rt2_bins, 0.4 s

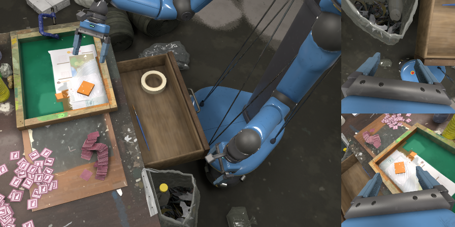R 711 -135 248, 40 58 -71, 82 -57 0, 94. L 368 353 111, 23 -5 -97, -15 -99 2, 94. Camera 708 645 1129, -21 -46 -86, -95 29 8

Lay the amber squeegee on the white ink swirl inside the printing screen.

1 128 128 128 128 128 128 1 128 128 128 128 128 128 0
